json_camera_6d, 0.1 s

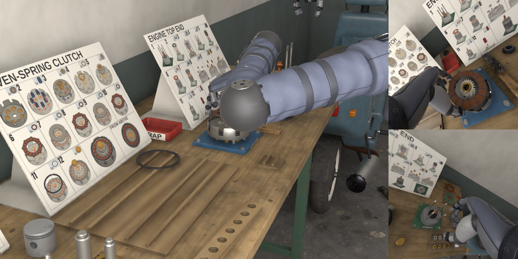R 374 -387 1597, 0 93 38, -70 -26 66, 54, tips 15 12 125, 24 81 126, 6 82 125, -10 40 66, -22 39 59. L 81 -44 1284, 0 91 42, 91 17 -37, 55, tips 15 0 125, 15 -95 126, 6 -45 63, -10 -43 56, -22 -42 51. Base. Camera 532, 0 -93 -37
{"right": {"position": [0.374, -0.387, 1.597], "rotation": [-0.711, 0.267, -0.650, -0.703, -0.264, 0.660], "gripper": 0.054, "thumb": [0.015, 0.012, 0.125], "index": [0.024, 0.081, 0.126], "middle": [0.006, 0.082, 0.125], "ring": [-0.010, 0.040, 0.066], "little": [-0.022, 0.039, 0.059]}, "left": {"position": [0.081, -0.044, 1.284], "rotation": [0.404, -0.385, 0.830, 0.915, 0.166, -0.368], "gripper": 0.055, "thumb": [0.015, 0.000, 0.125], "index": [0.015, -0.095, 0.126], "middle": [0.006, -0.045, 0.063], "ring": [-0.010, -0.043, 0.056], "little": [-0.022, -0.042, 0.051]}, "base": [0.000, 0.000, 0.000]}

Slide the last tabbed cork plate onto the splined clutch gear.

{"right": {"position": [0.374, -0.387, 1.597], "rotation": [-0.711, 0.267, -0.650, -0.703, -0.264, 0.661], "gripper": 0.054, "thumb": [0.015, 0.012, 0.125], "index": [0.023, 0.081, 0.126], "middle": [0.006, 0.082, 0.125], "ring": [-0.010, 0.040, 0.065], "little": [-0.021, 0.039, 0.059]}, "left": {"position": [0.082, -0.031, 1.290], "rotation": [0.397, -0.397, 0.827, 0.918, 0.169, -0.360], "gripper": 0.040, "thumb": [0.016, -0.023, 0.125], "index": [0.015, -0.073, 0.127], "middle": [0.006, -0.045, 0.063], "ring": [-0.010, -0.043, 0.056], "little": [-0.021, -0.042, 0.051]}, "base": [0.000, 0.000, 0.000]}
